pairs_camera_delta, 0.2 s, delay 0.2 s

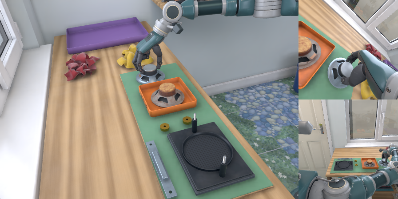R 1 -122 956, 8 80 59, -96 23 -18, 52, tips 15 12 125, 23 79 125, 7 79 125, -10 41 66, -21 39 59. Camera 521, -8 -80 -59

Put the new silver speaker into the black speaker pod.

position x=+0 y=-1 z=+0 grip=-19 thumb thumb_x=+2 thumb_y=+29 thumb_z=-5 index index_x=-1 index_y=-15 index_z=-2 middle middle_x=-1 middle_y=-14 middle_z=-3 ring ring_x=+0 ring_y=+0 ring_z=-2 little little_x=+0 little_y=+0 little_z=-2
